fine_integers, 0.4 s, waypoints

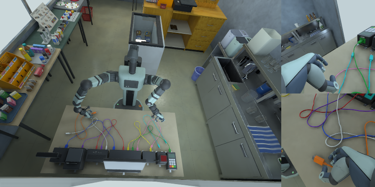R 360 -391 21, -68 30 -67, 73 25 -63, 15, tips 14 23 90, 13 63 92, 5 37 64, -8 33 55. L 457 313 133, 42 0 -91, 0 -100 0, 22, tips 14 -16 90, 14 -63 91, 6 -36 62, -8 -34 56. Base. Camera 934 -9 1336, -55 9 -83, -2 99 12
36009,-39120,2106,-15316,-17533,3096,1494,1413,2253,9027,1329,6336,9248,476,3677,6410,-832,3348,5512,45708,31284,13288,30657,16,6800,2179,1357,-1558,9027,1354,-6346,9140,561,-3646,6211,-819,-3389,5582,0,0,0

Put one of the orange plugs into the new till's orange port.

36572,-39680,3716,-15700,-20390,-1405,1192,1456,2167,9040,1445,5596,9165,534,3630,6289,-833,3340,5511,45599,31245,13384,30659,15,6822,2247,1366,-1552,9020,1358,-6352,9136,562,-3647,6222,-817,-3389,5592,6,20,-5
